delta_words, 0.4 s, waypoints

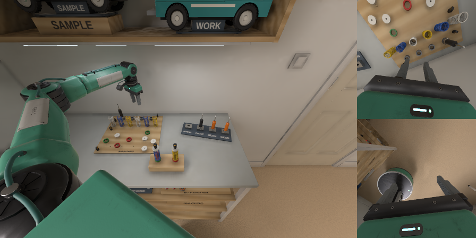R 551 516 7, 0 100 0, 86 0 -51, 110. L -268 482 709, 0 100 0, -81 0 59, 40. Base. Head 31 41. Camera 661, 0 66 75, 100 0 0

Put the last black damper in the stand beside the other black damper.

R right 0 tipaway 0 L left 143 down 10 away 28 ccw 5 B500500500 E499500
